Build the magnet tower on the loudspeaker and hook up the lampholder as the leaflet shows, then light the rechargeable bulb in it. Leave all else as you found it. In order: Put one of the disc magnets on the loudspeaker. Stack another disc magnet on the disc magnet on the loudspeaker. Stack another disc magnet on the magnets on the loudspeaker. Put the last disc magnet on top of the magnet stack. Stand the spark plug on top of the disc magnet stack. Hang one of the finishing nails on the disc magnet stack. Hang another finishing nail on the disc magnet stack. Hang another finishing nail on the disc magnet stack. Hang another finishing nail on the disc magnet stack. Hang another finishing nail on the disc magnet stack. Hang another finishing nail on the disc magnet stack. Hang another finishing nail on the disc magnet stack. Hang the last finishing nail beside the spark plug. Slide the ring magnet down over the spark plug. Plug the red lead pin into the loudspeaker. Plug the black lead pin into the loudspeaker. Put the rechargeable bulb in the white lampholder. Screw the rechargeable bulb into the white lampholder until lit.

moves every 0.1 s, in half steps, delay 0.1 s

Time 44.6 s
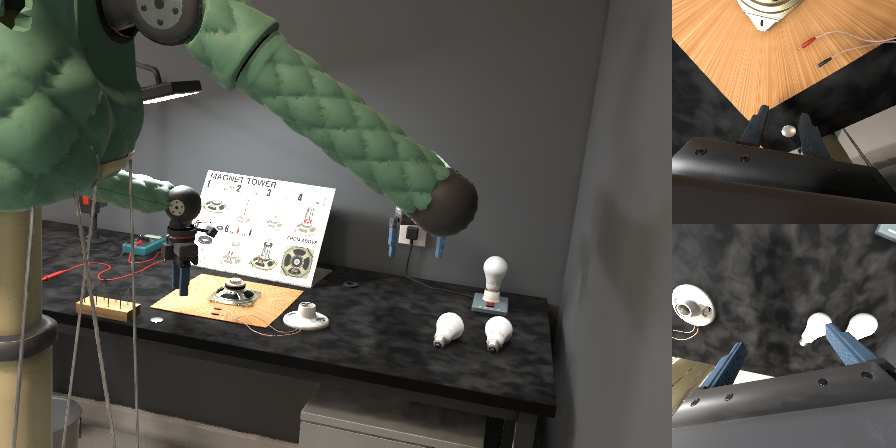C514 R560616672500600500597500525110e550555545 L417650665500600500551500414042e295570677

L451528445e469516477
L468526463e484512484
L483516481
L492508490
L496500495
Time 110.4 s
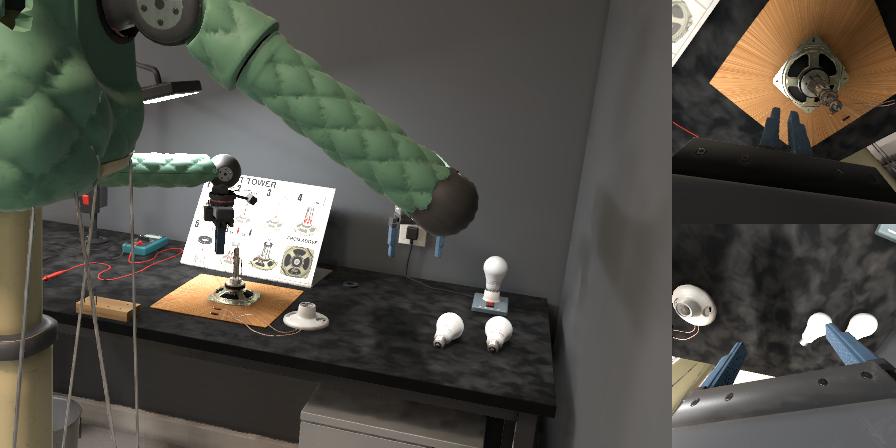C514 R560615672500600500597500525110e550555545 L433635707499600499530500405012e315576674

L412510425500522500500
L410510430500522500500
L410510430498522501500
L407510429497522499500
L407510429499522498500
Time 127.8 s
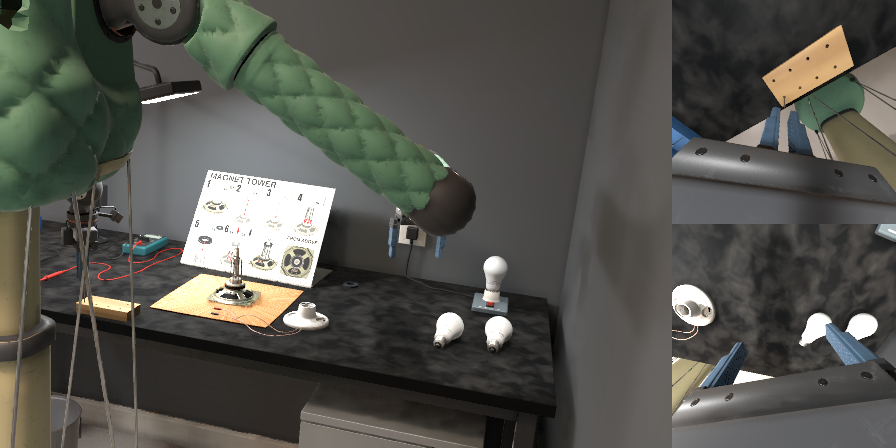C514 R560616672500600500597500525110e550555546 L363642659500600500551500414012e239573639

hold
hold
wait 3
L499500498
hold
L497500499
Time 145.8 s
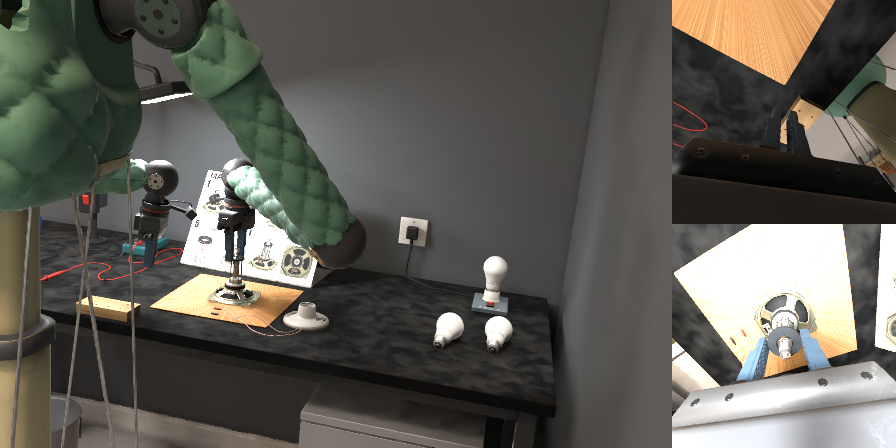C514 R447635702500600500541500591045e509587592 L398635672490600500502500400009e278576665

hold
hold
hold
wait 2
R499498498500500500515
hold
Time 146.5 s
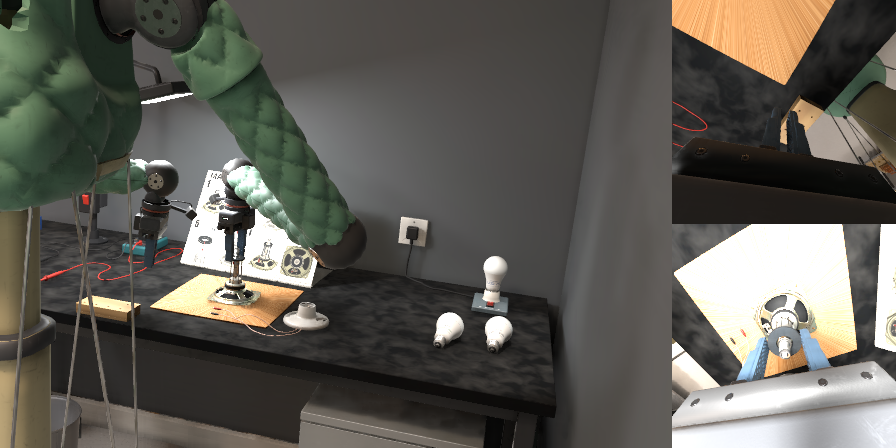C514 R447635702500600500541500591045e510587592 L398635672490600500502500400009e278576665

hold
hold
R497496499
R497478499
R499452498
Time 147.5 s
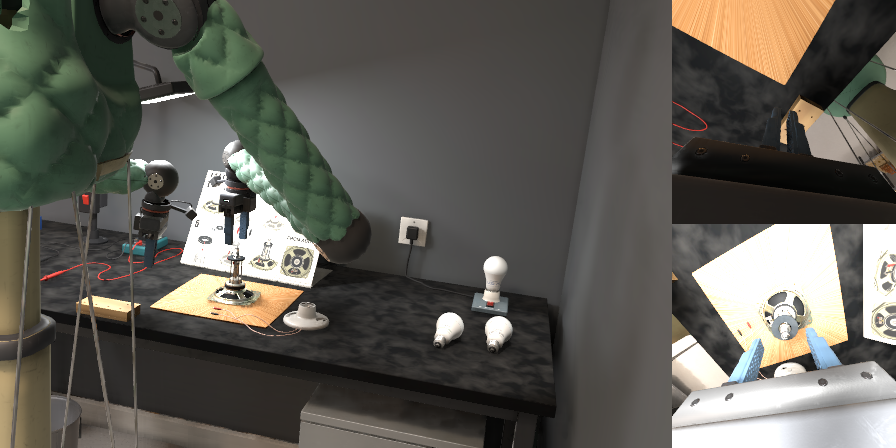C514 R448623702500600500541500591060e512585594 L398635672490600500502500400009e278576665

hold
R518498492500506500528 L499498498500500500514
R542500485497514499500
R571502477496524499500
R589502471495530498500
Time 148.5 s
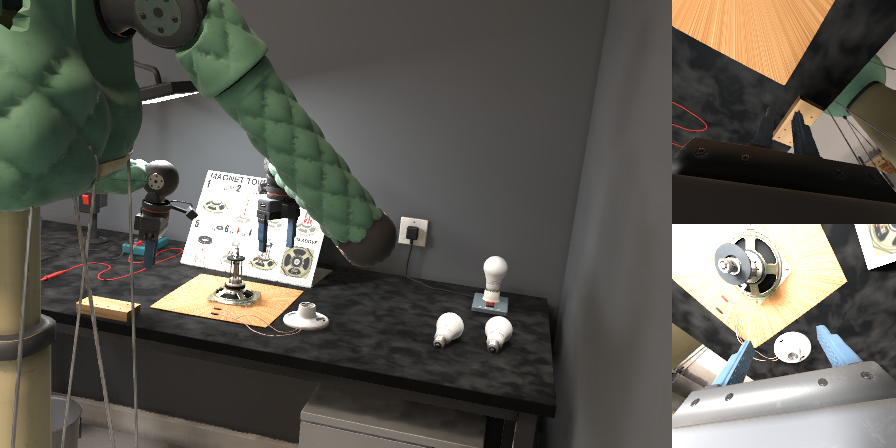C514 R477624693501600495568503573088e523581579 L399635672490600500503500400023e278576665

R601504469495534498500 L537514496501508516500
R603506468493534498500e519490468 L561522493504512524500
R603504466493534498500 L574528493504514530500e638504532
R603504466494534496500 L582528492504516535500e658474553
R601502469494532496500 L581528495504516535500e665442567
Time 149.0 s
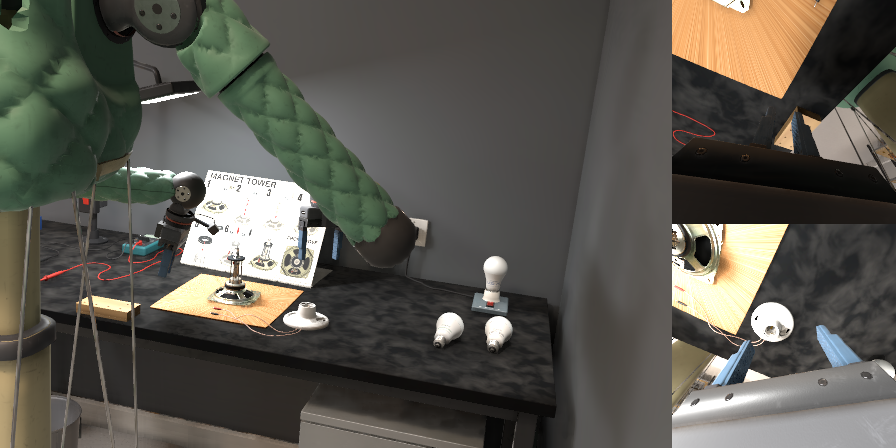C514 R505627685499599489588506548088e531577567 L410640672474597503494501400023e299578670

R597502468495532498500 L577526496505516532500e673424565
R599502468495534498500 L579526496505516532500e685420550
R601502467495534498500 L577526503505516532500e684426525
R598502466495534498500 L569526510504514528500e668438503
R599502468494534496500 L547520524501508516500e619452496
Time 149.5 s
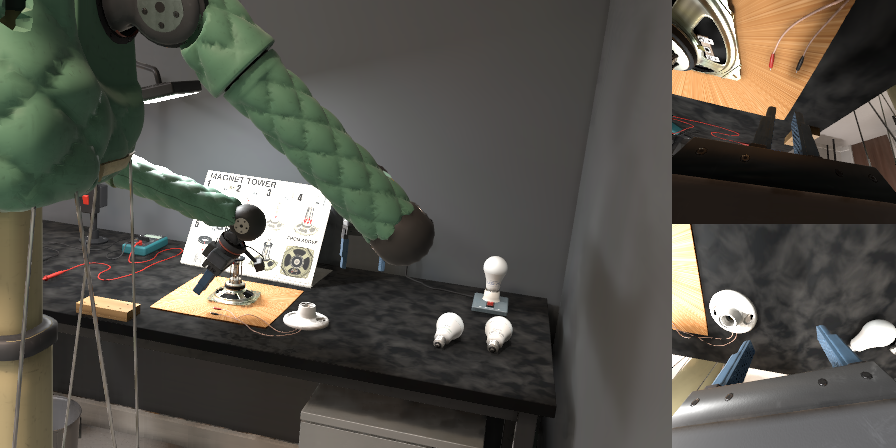C514 R532628677497599484598506519088e536573558 L432649671446584512479501402023e343561683

R597502468494534496500 L524516532e562474495
R597500468494534496500 L505510528
R595502469495532498500 L500504511
R598510470495532498500
R599522468495534498500 L499498498
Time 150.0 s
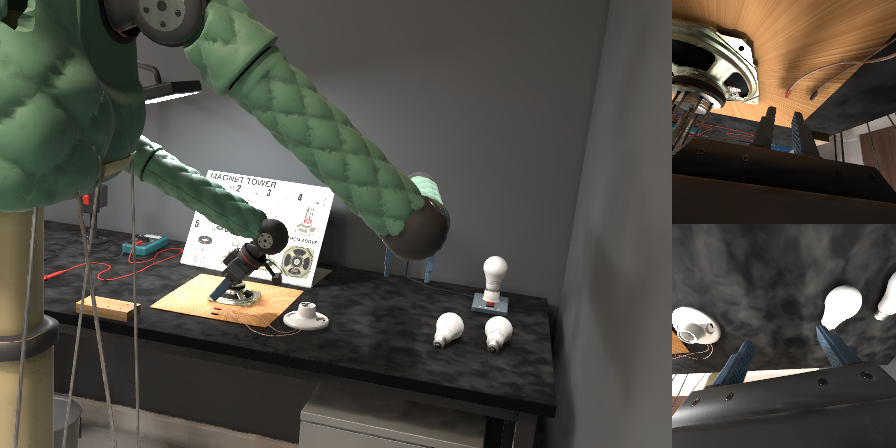C514 R559630669494598481599504488088e540568554 L439653677441579515476500403023e358554684

R591540470495534498500
R580550474494532496500
R559544480495526498500
R536528487497518497500
R517514494499510496500
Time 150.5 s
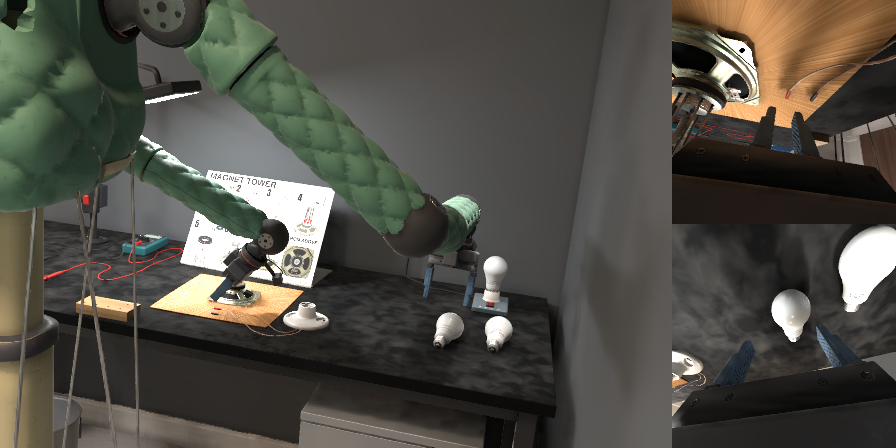C514 R582641662489597478591501460088e541568557 L440654677441579515476500403023e358554683

R507504495
R502500495
R499498496500500500500
hold
R498496501
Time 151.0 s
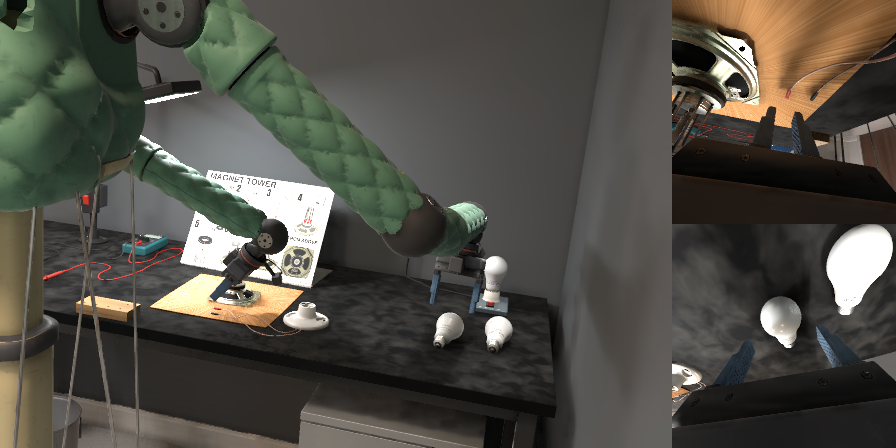C514 R584643661489597478590500455088e540568558 L439653677441579515476500403023e358554683

hold
hold
hold
hold
R497494497
R497494497
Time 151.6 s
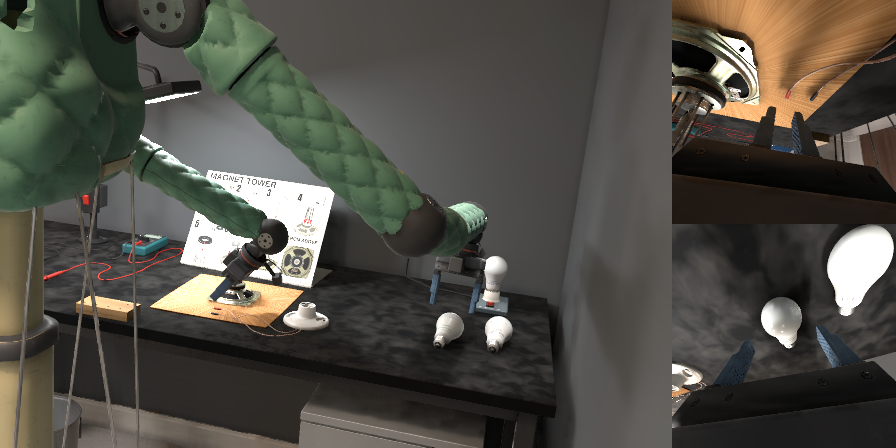C514 R584643661489597478590500455088e540568558 L439653677441579515476500403023e358554683

hold
hold
L497514499500504500500
L499528498
L499530498
L499520498500502500500
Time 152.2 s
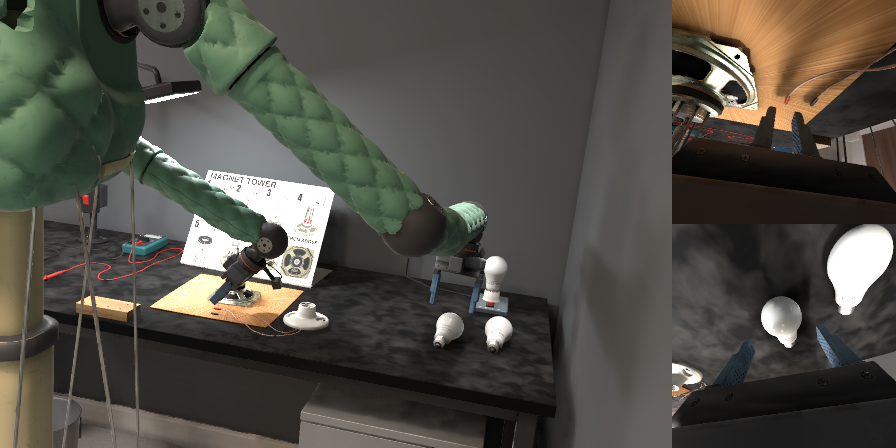C514 R584643661489597478590500455088e540568558 L439657677441579516474500403023e359555682

L497510499
hold
L497498499
hold
hold
hold
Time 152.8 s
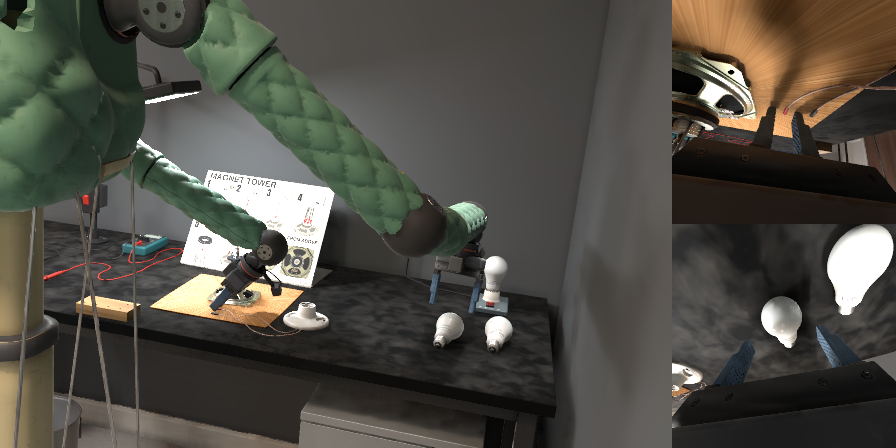C514 R584643661489597478590500455088e540568558 L439660677441579516473500404023e360557681

L497496499502500499476
hold
hold
hold
hold
hold
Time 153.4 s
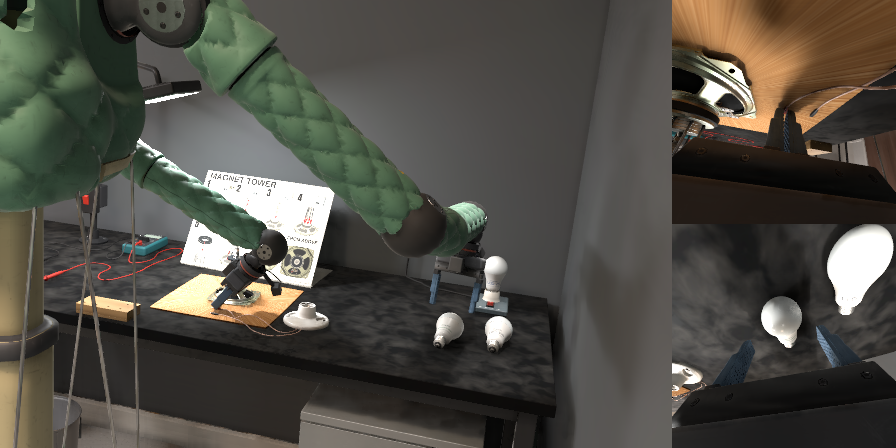C514 R584643661489597478590500455088e540568558 L439660677441579517473500404003e360557681

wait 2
L496476499501498497500
L494458502502496495500
L497466503505490485500
L498486501510482475500e472498512
L500496500514480472500
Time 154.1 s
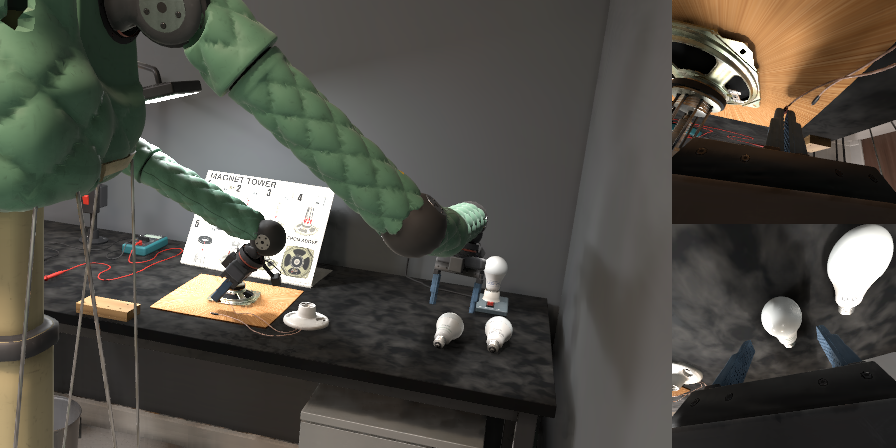C514 R584643661489597478590500455088e540568558 L439655678445582516477504403003e356555684

L503496501513480470500
L503498501513480470500
L501498502513480470500
L501498502513478470500
L503498501513480470500
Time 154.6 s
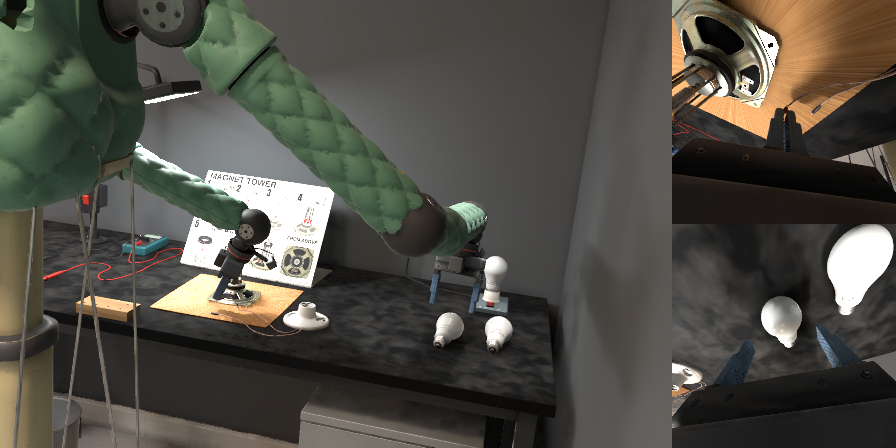C514 R584643661489597478590500455088e540568558 L440654678464592518498519402003e343556686

L501498502514480472500
L501496504513480470500
L501496504513480470500
L501496502513480470500e467514497
L501494502513480470500
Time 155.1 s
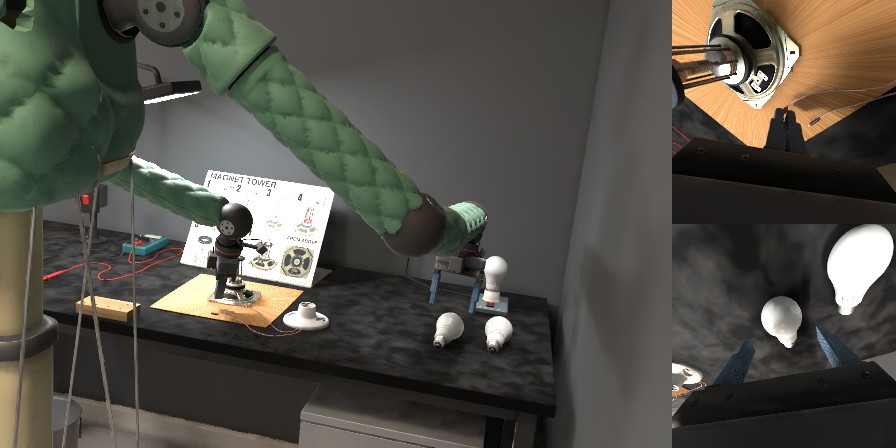C514 R584643661489597478590500455088e540568558 L441654680485596524523527407003e331560686

L500494506514480472500
L501496504515480469500
L499496504515480469500
L499496504515480469500
L500492506514480472500
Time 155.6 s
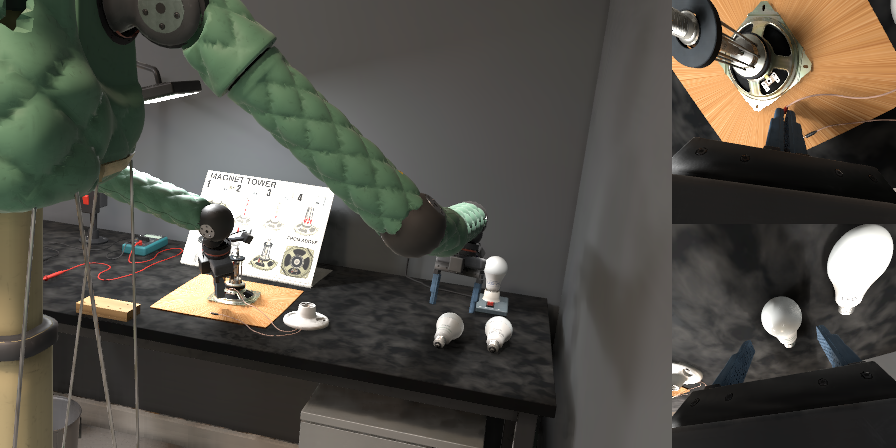C514 R584643661489597478590500455088e540569558 L442654681505593535547529417003e320565683

L499494504513480470500
L501494504513480470500e475524477
L499496504515480469500
L500492506515480469500
L498494505514480472500
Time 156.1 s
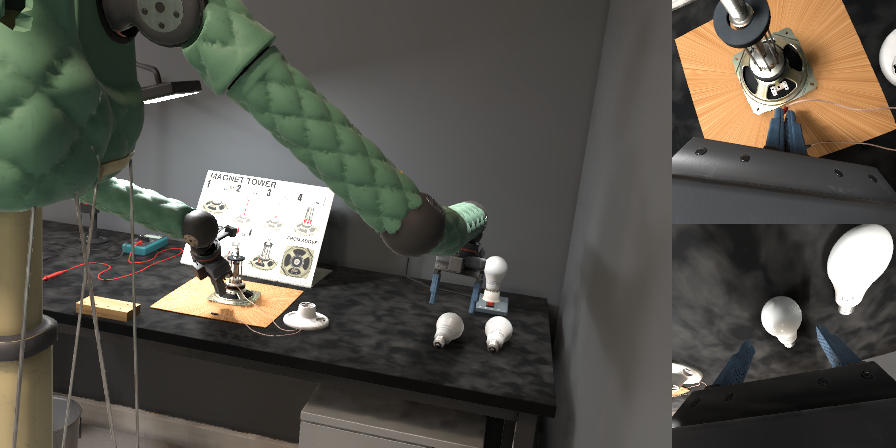C514 R584643661489597478590500455088e540568558 L442652683521585548568522431003e311572677

L499492504514480472500
L500492506515478469500e489530470
L499492504515480469500
L498492505515480471500
L498492507514482474500
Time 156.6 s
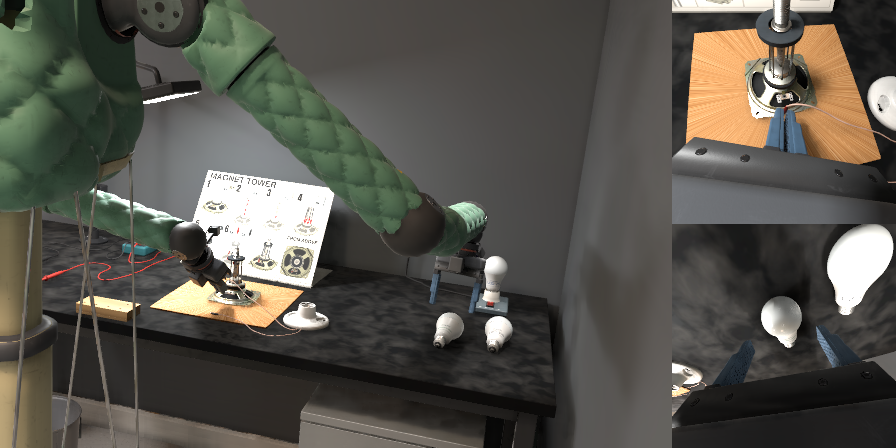C514 R584643661489597478590500455088e540568558 L443651684531571563584509447003e305580669

L497494516510486480500
L498496524504492488500
L500502525
L500506519e515496507
L501506510502500499500e515496507
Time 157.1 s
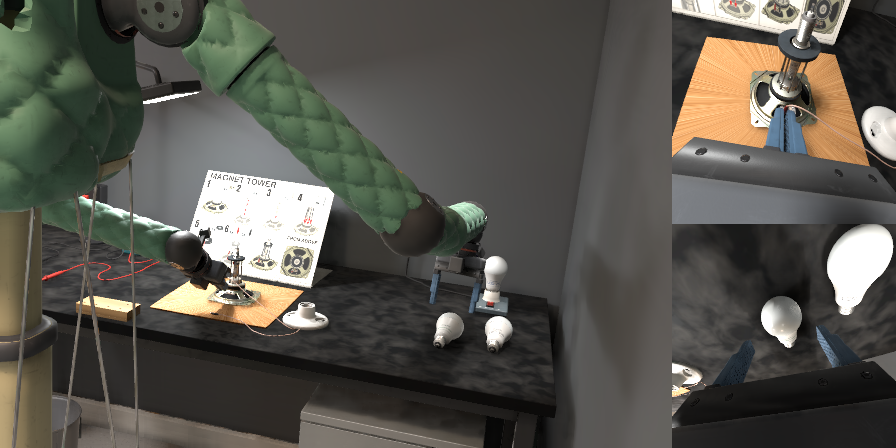C514 R584643661489597478590500455088e540568558 L443651689534562571590500457003e303584664

hold
hold
hold
L497498499
hold
hold
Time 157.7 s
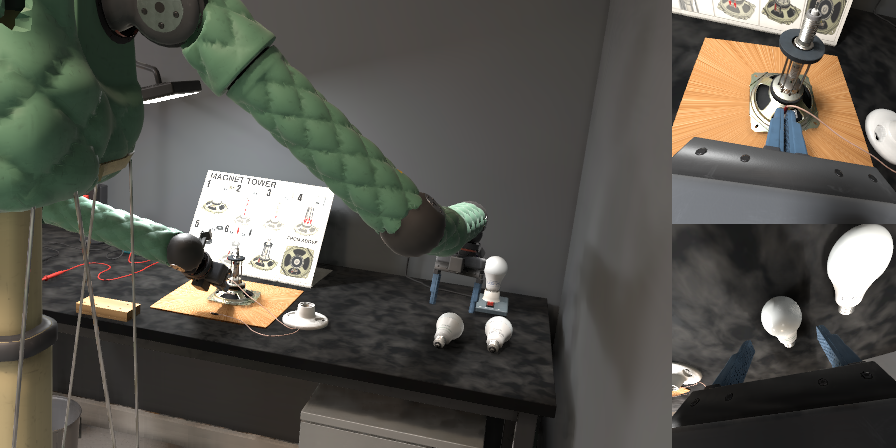C514 R584643661489597478590500455088e540568558 L443652691534561571590500457003e303584664

hold
L497498499
L497502499
L497504499
L497504499
L497504499
L497504499
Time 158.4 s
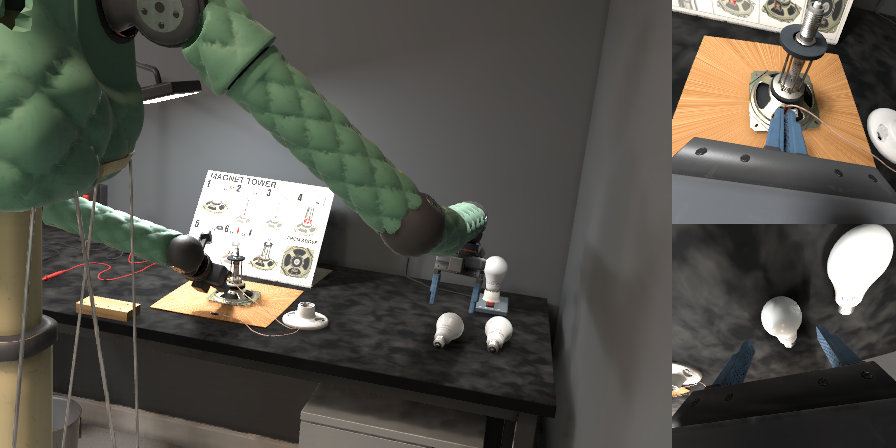C514 R584643661489597478590500455088e540568558 L443653691534561571590500457003e303584664

L497504499
L497506499
hold
hold
hold
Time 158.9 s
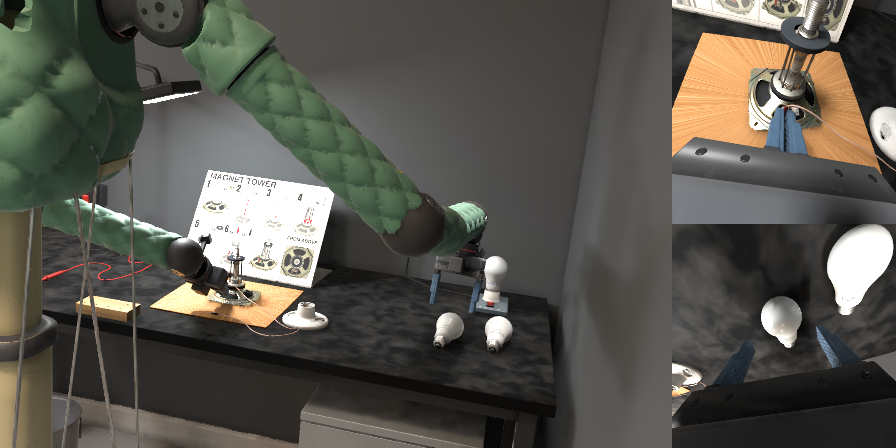C514 R584643661489597478590500455088e540568558 L443655691535561572590500457003e304585663

L497498499498500501510
L497498499498500501508
L497498499500500500500
hold
hold
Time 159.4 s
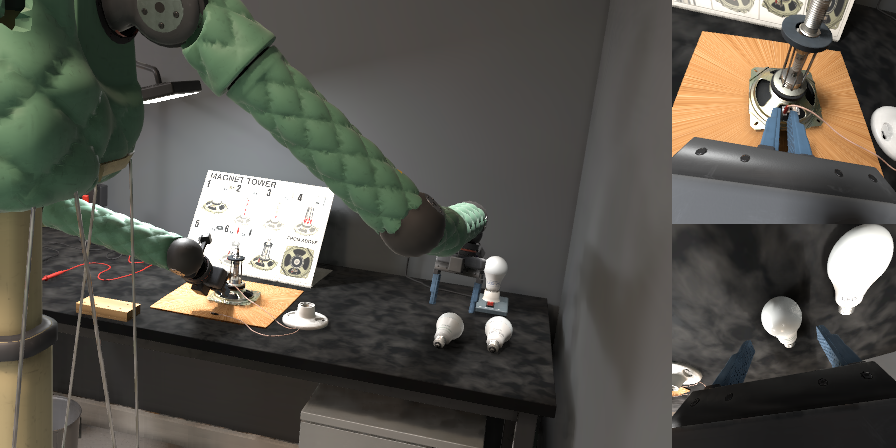C514 R584643661489597478590500455088e540568558 L443655691534561571590500457011e304585663

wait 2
L490476476500500500513
L481458458499500503500e489494506
L484466459495508510500
L493484473490514520500
L498498482486520528500
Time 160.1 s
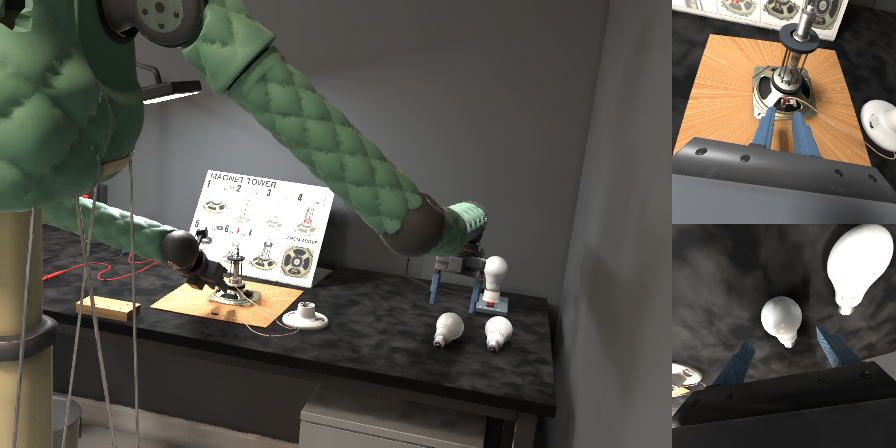C514 R584643661489597478590500455088e540568558 L441650684534563570589502455024e301584664

L501502485487520530500
L500502487485522531500e533466539
L499504485485522531500e535466539
R497494497 L498502488485522531500e538466537
L497504486485520531500e540470530
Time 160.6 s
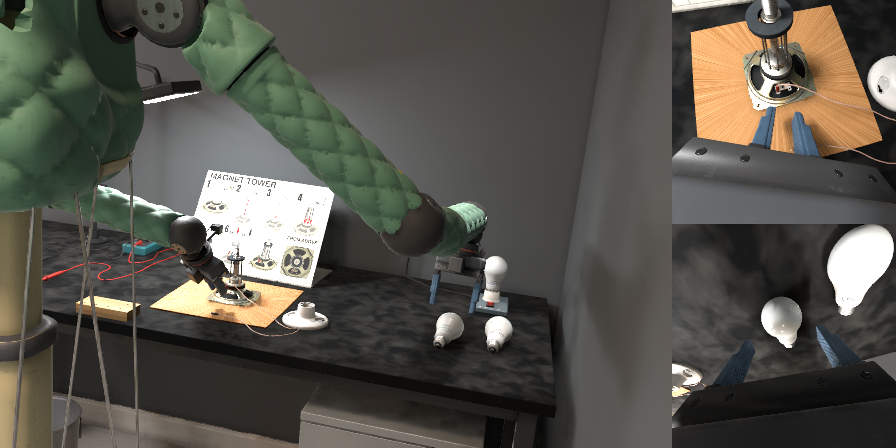C514 R584643661489597478590500455088e540568558 L441651681527579555576518438024e306576673

L499502485485520531500e544470529
L499502485485520531500e545472527
L498502488485520531500e547474524
L497502486485520529500e548476521
L497502486485520531500
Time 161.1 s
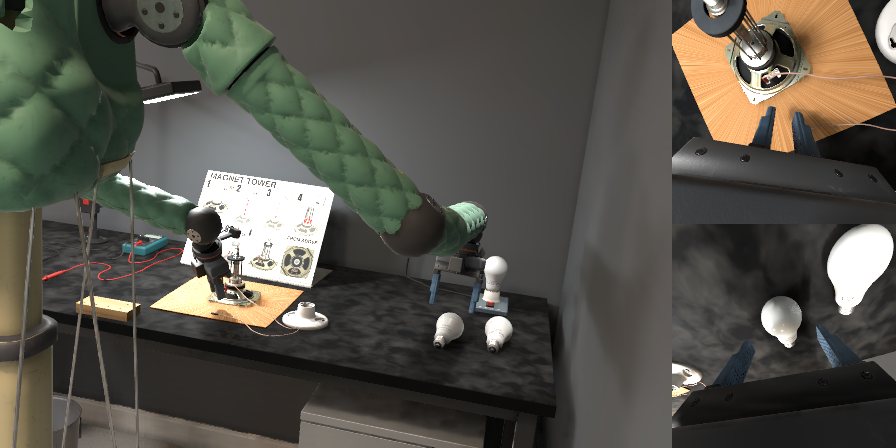C514 R584643661489597478590500455088e540568558 L441652677512591540557527422024e315569680

L497502486485522531500
L497500486487522530500
L495500487485520531500
L495500487485520531500
L498498488485520531500
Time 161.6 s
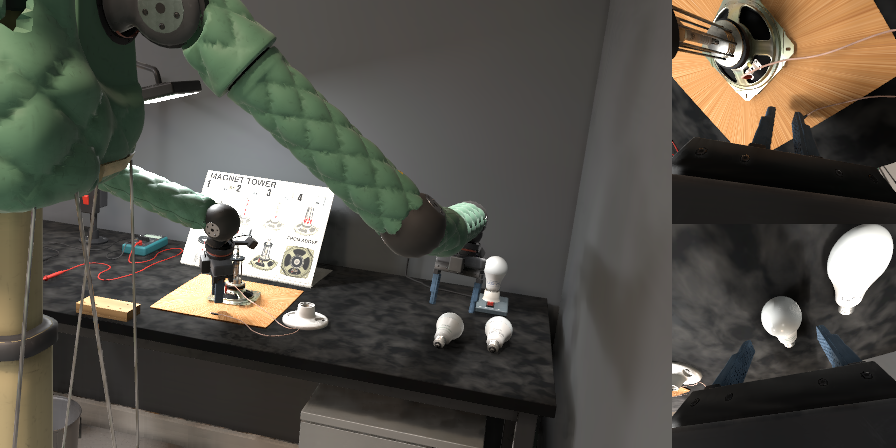C514 R584643661489597478590500455088e540569558 L441653674493596528533529410024e326563684

L497498486487520530500
L496498489487522530500
L494498489485520531500e561484500
L498498488485520531500
L498496488487520530500
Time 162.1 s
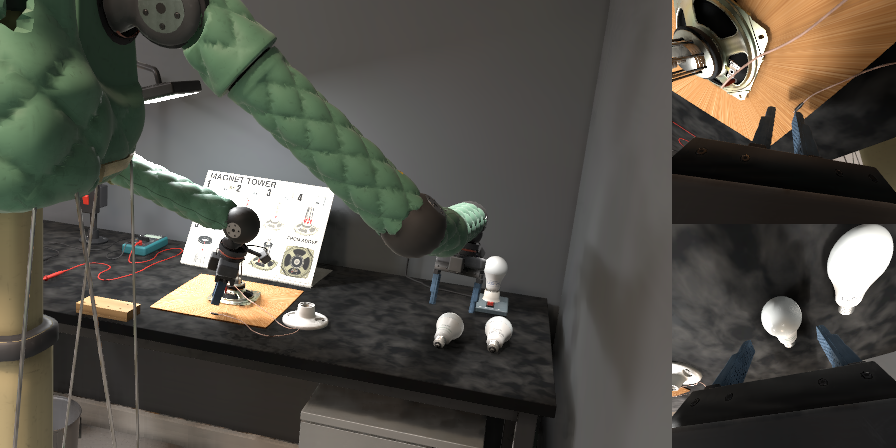C514 R584643661489597478590500455088e540569558 L440654671471594519507522403024e340559685

L496498489487522530500
L496496489486520528500
L497496491486520528500
L497496491488518525500
L497496492489516523500
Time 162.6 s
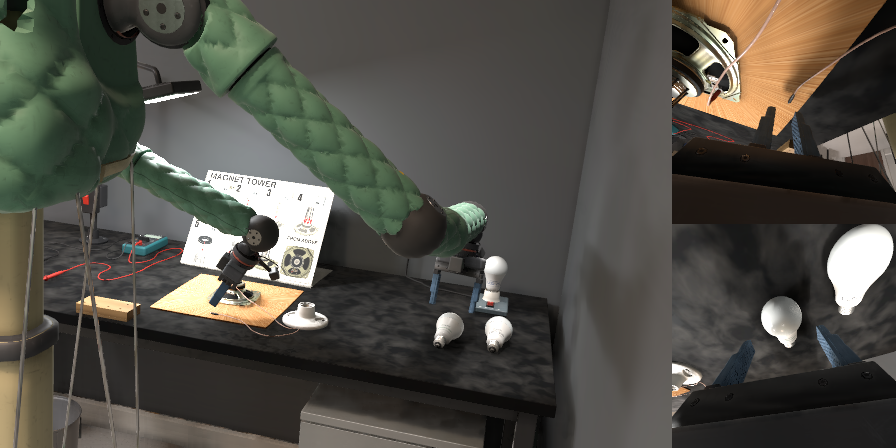C514 R584643661489597478590500455088e540569558 L440654669450585515485508402024e353557683

L496496495493510515500
L499496496496506508500
L497498497499502504500
hold
hold
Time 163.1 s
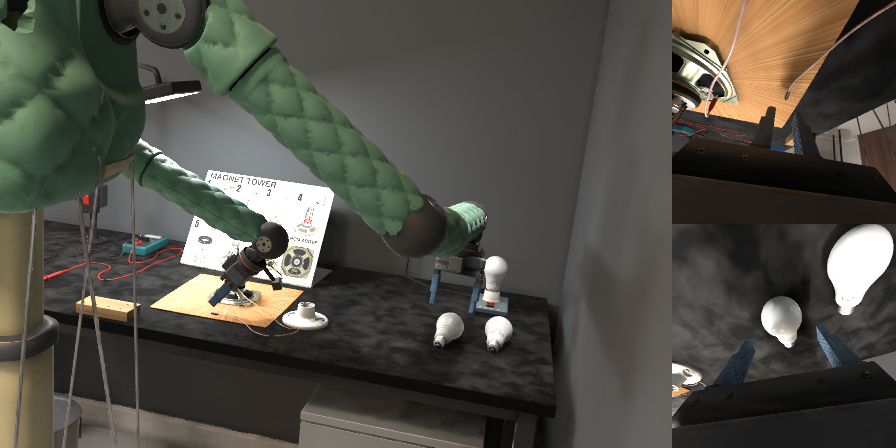C514 R584643661489597478590500455088e540569558 L440654668441579515476500403024e359557681

hold
hold
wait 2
L496514501500502500500
L494528502500504500500
L496530499
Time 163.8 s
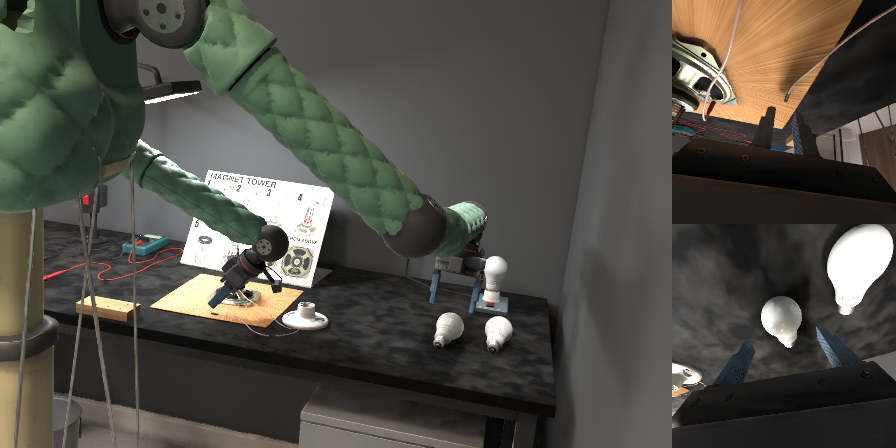C514 R584643661489597478590500455088e540569558 L440656668440579515475500403024e360557681

L497520499
L497510499
hold
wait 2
L497498499500500500476
hold
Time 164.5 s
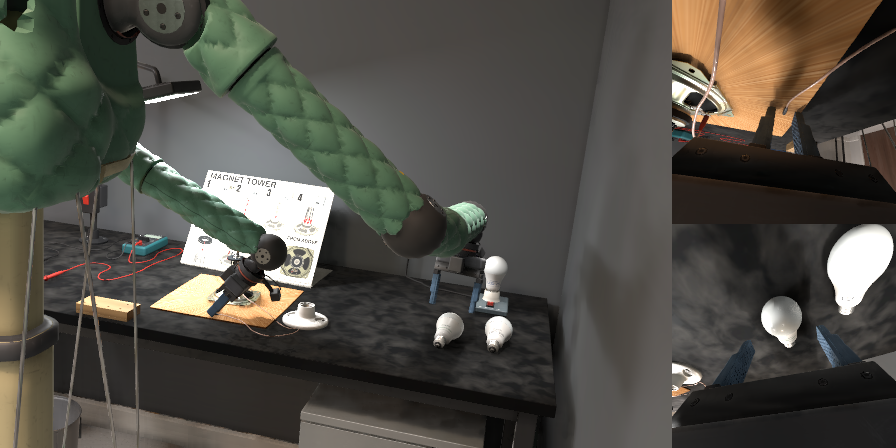C514 R584643661489597478590500455088e540569558 L439660668441579516474500403024e360559679

hold
hold
hold
hold
hold
hold
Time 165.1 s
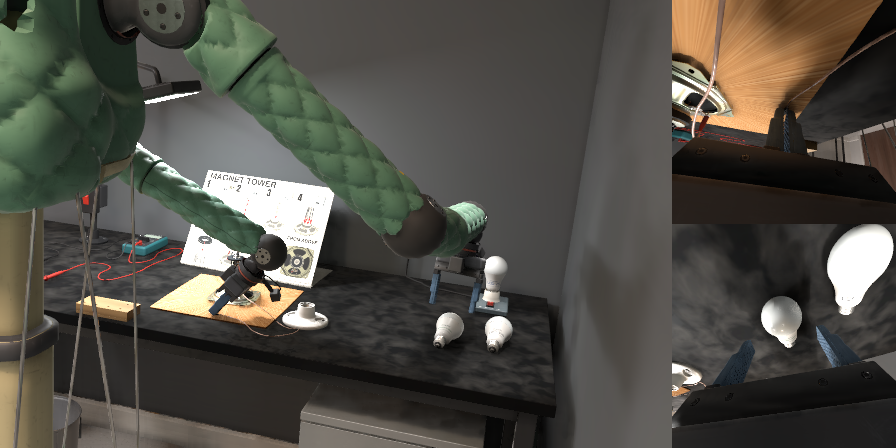C514 R584643661489597478590500455088e540569558 L439660668441579516474500403004e360560679

L499476503501498497500e506486506
L500458506504496492500
L501464508507490485500
L501486504511482477500
L501494504513480470500
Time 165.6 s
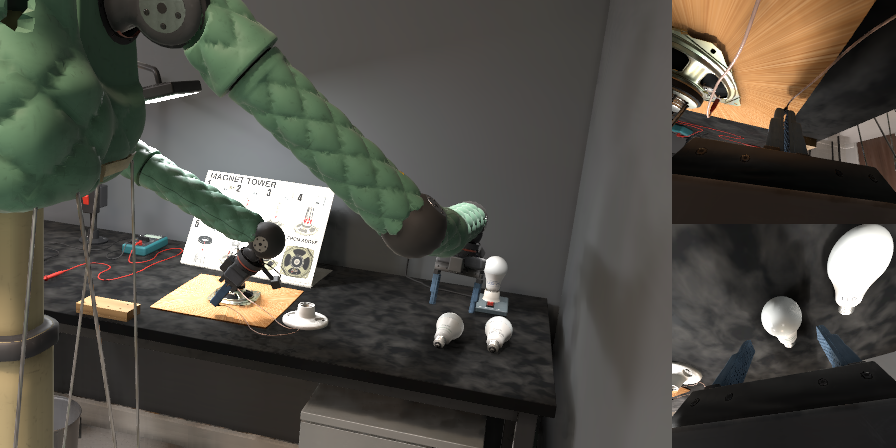C514 R584643661489597478590500455088e540568558 L440655669446583516479505402004e357556682

L504496505513480470500
L504498505513480470500
L504498505513480470500
L505496507513480470500
L503496509513478470500
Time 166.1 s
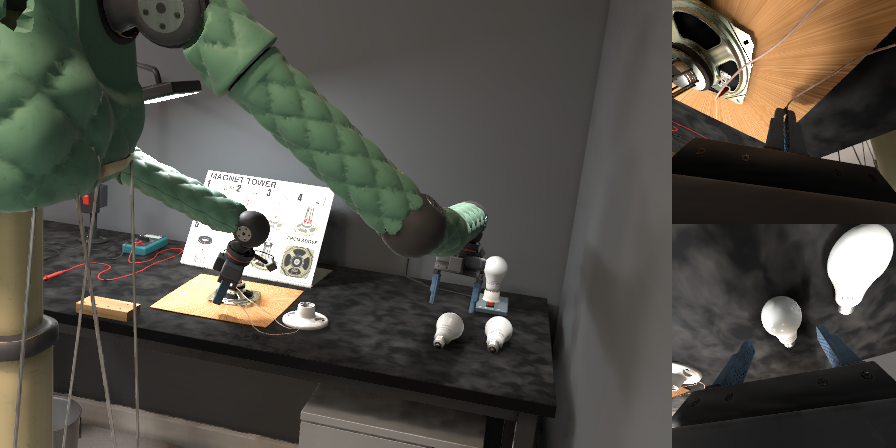C514 R584643661489597478590500455088e540568558 L441654671467593518501520402004e345559685

L503498508514480472500e468508500
L503498509514480472500e470508500
L505496509513480470500
L505496509513480470500
L503496509515480469500
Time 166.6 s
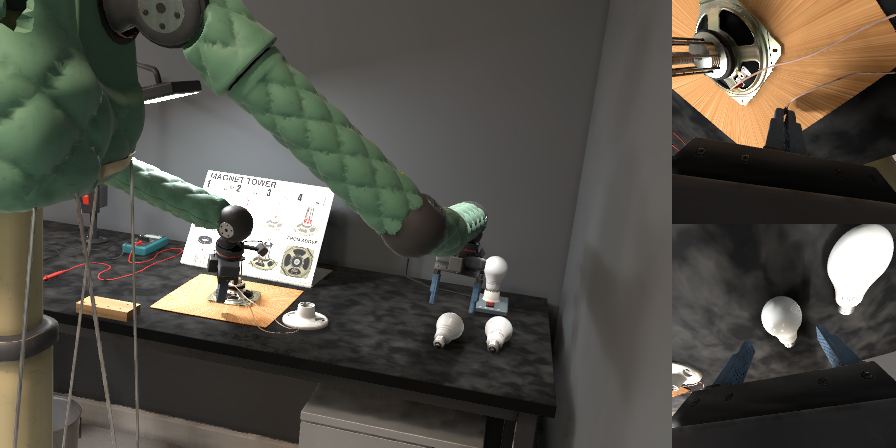C514 R584643661489597478590500455088e540569558 L443654674487596525526527407004e333561685

L503494509515480469500
L503494509513480470500
L503494509513480470500
L502496512515480471500e474520486
L503494509515480471500e478520485
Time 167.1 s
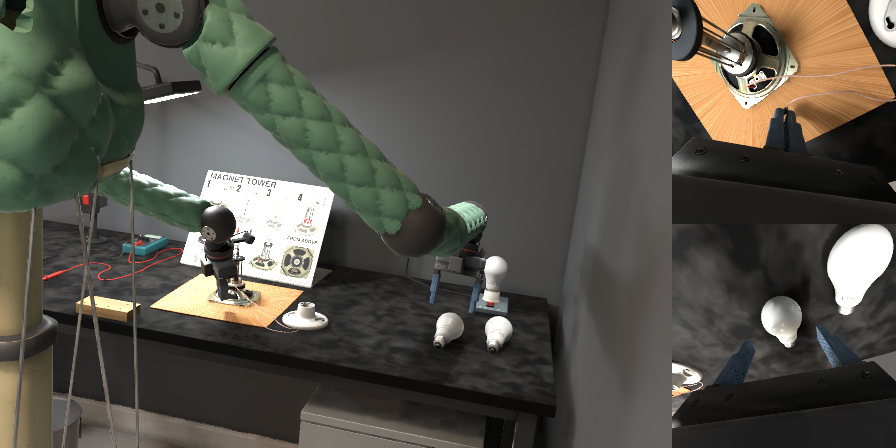C514 R584643661489597478590500455088e540568558 L444653677507593536550528418004e323566682

L504492511515480469500e478522480
L501494510513480470500e475526477
L501494510513480470500e479528476
L501492510515480469500
L502492512515480469500
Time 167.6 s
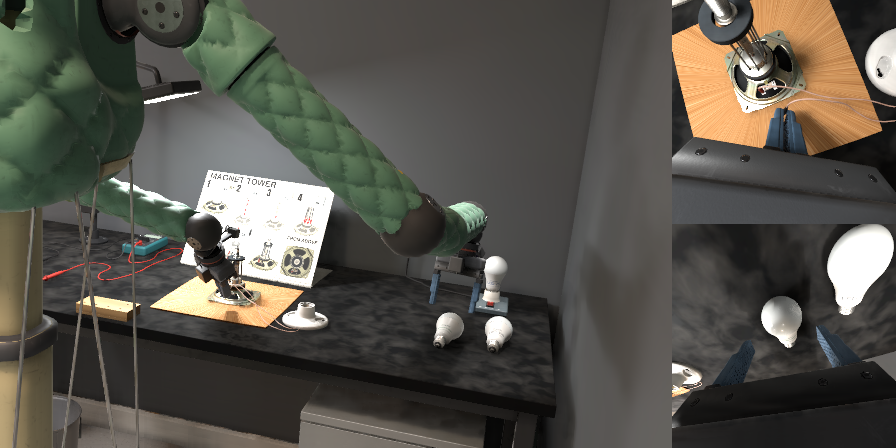C514 R584643661489597478590500455088e540568558 L446652680523584550571521433004e314572677

L501492510515480469500
L501492510514480472500
L501492508514480472500e493530468
L500492511515480471500e496528470
L500494511514480472500e498526471
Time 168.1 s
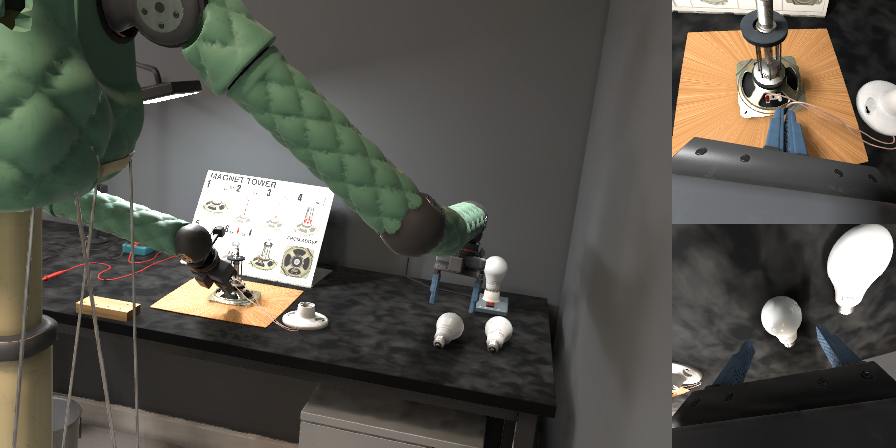C514 R584643661489597478590500455088e540568558 L447651683532569565586508449004e309581669

L500496519508486480500
L504496528505494490500
L503502527
L502508518502500499500
L501506510
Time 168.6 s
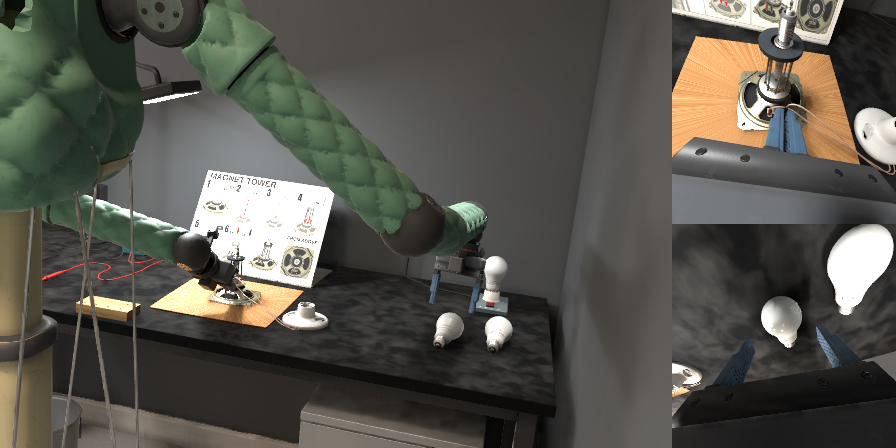C514 R584643661489597478590500455088e540568558 L448651689534561571590500457004e308584665

hold
L498498501
L497498499
hold
hold
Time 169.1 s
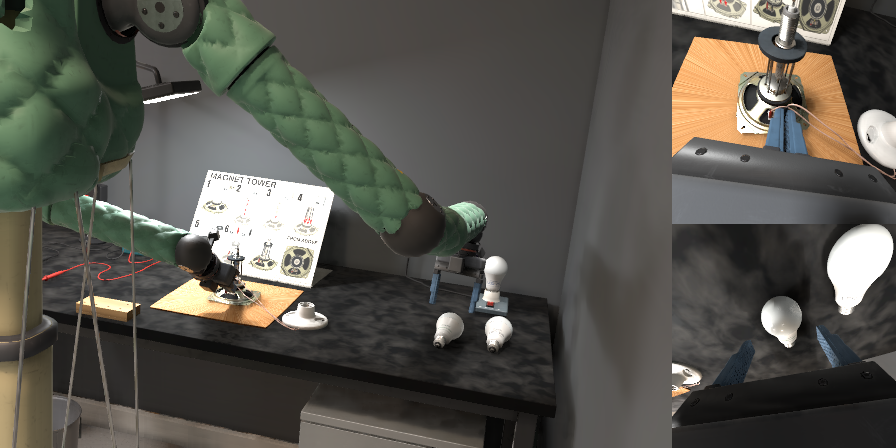C514 R584643661489597478590500455088e540568558 L448652690534561571590500457004e308584665

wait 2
L499500498
L499504498
L497506499
L497504499
L497504499e512498504
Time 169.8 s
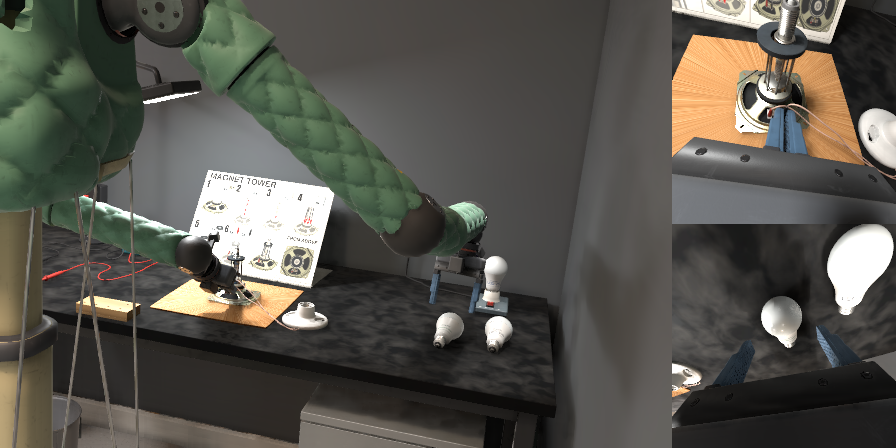C514 R584643661489597478590500455088e540568558 L448653690534561571590500457004e308585664

L497504499
L497506499
hold
hold
hold
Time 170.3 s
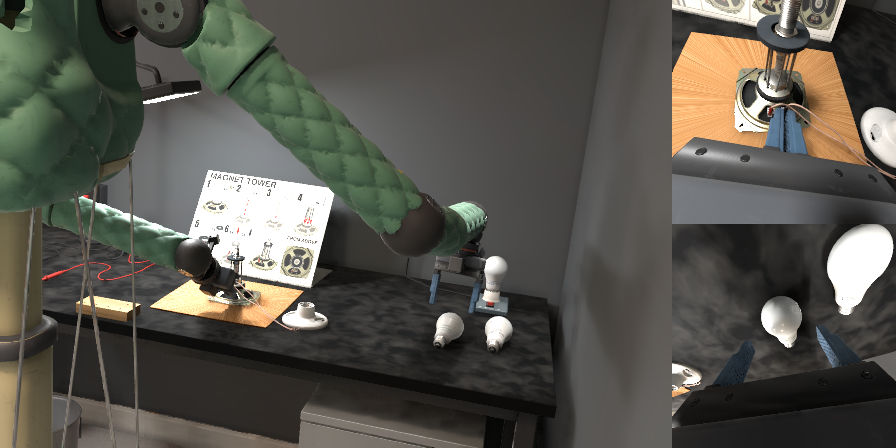C514 R584643661489597478590500455088e540568558 L448655690534561571590500457004e309585664

L497500499498500501510
L497500499500500500507
hold
hold
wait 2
R499518498 L493482486
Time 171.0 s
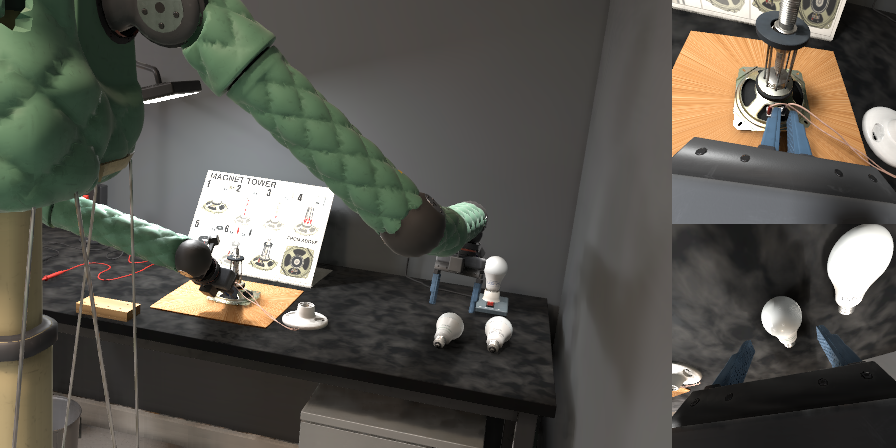C514 R584643661489597478590500455088e540568558 L448655690534561571590500457011e309585664

R500542500 L486468473
R498552501 L482466468e491496503
R498546501502500499500 L484470472e496494506
R498540501 L490480484e501498504
R497536499
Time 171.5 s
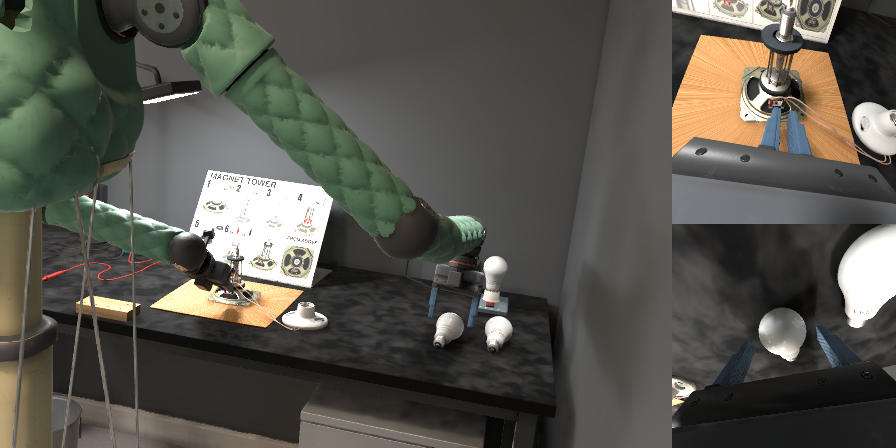C514 R585653661489597478589500455088e537571561 L445649684535561571590500456011e306584664

R497520499
hold
hold
hold
R497496499500500500460
R497496499500500500460
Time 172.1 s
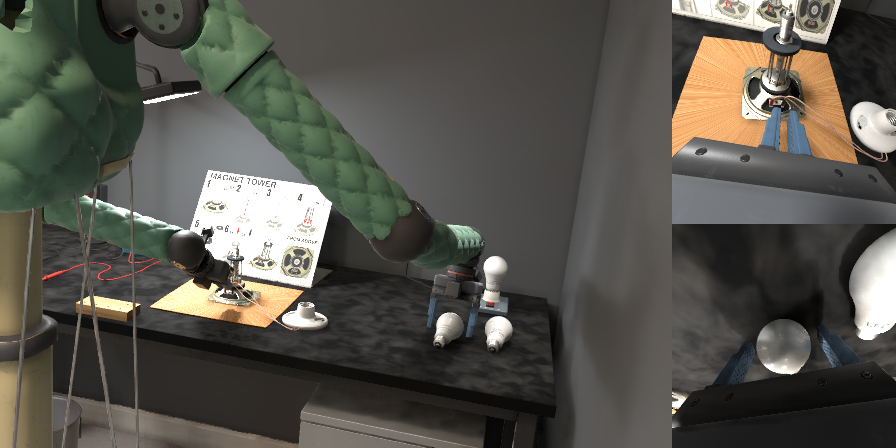C514 R585659662489597478590500455088e536573563 L445648684534561571590500457011e305584664

R497496499500500500460
R499496498500500500460
R499496498500500500490
R497496497499500498490
R497496497499500498490
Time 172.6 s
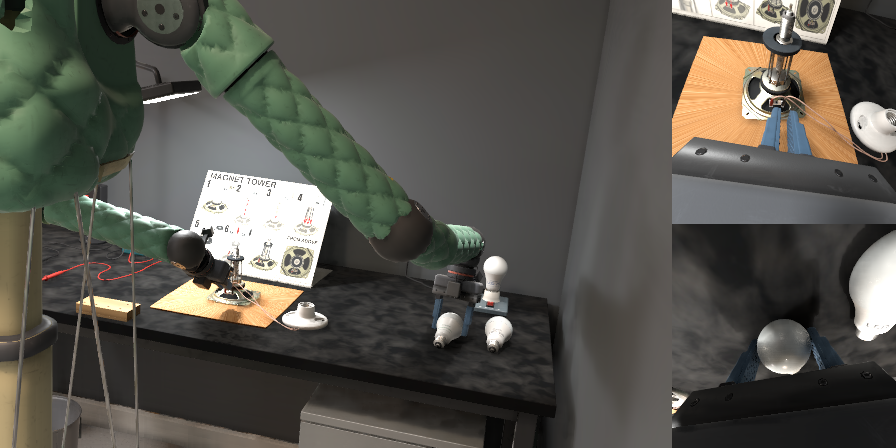C514 R585659662489597478590500456064e536573563 L445648684534561571590500457011e305584664

hold
hold
hold
hold
R496466499
R489438500502500499500
